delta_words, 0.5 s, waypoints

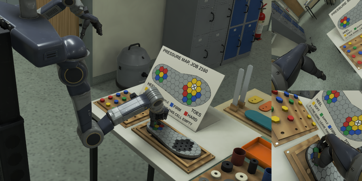R 143 962 1385, -2 100 -2, 37 3 93, 8, tips 18 30 107, 18 62 108, 6 44 63, -10 43 56, -22 42 52. L -192 676 1750, 0 100 0, -76 0 -64, 96, tips 15 12 123, 21 -106 124, 4 -106 125, -13 -107 122, -28 -104 102. Base. Camera 1846, 3 49 87, 100 -6 0

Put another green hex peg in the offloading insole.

R up 1 tipaway 0 open 3t500497500i500502500m500500500r500500500l500500501 L right 1 B500500500
